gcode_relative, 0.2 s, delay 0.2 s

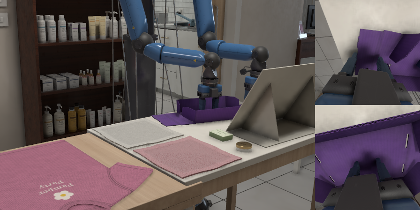R 423 19 795, 0 0 -100, -19 -98 0, 50. L 466 247 815, -2 -6 -100, -19 -98 6, 61. Base. Camera 1690 -1088 1272, -80 53 -26, 55 84 2

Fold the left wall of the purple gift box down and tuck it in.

T1 G91 G1 X0.0 Y0.0 Z0.0 A0.0 B0.0 C0.0 S50.0
T2 G91 G1 X-0.7 Y-3.3 Z9.5 A0.0 B0.0 C0.0 S60.2
